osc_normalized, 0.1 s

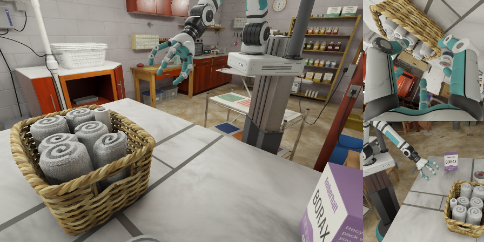R 543 410 343, 52 44 -73, -44 87 21, 104, tips 0 -60 146, 57 -19 147, 35 48 147, -35 49 147, -57 -18 147. Camera 537 1072 467, -7 -90 -43, -100 7 2

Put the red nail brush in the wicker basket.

done
